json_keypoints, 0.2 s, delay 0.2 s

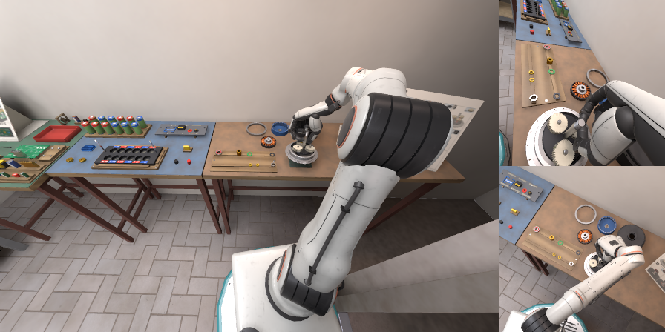R 554 -174 921, -20 4 -98, 78 62 -13, 0, tips 25 59 152, 30 72 155, 9 62 96, -14 57 86, -30 58 77. Base. Head -9 49. Camera 18 144 1416, 65 -10 -75, -15 -99 0
{"arm": {"points": [578.0, -179.5, 1038.0, 546.0, -180.5, 921.9, 561.5, -168.2, 919.3], "thumb": [24.5, 58.6, 152.3], "index": [29.7, 72.5, 154.6], "middle": [9.4, 62.2, 95.7], "ring": [-13.7, 57.4, 85.7], "little": [-30.1, 57.7, 76.9]}, "base": [0.0, 0.0, 0.000], "head": [-0.151, 0.851]}

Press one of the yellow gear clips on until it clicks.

{"arm": {"points": [573.0, -178.8, 1015.6, 540.3, -179.9, 899.7, 555.8, -167.6, 896.9], "thumb": [26.1, 71.0, 147.4], "index": [29.2, 61.4, 148.5], "middle": [9.4, 63.2, 90.0], "ring": [-14.7, 58.8, 80.5], "little": [-30.3, 59.4, 71.9]}, "base": [0.2, -0.1, 0.000]}
